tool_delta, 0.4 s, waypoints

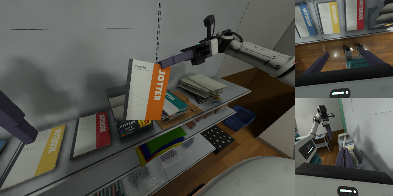R 54 107 344, -91 21 -35, -27 33 90, 5. L -270 153 68, 0 100 0, 88 0 47, 128. Base. Head -28 36. Camera 416, 0 59 81, 100 0 0

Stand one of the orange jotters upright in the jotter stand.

R550528563511474473495 L500500500500500500500 B500500500 E500500
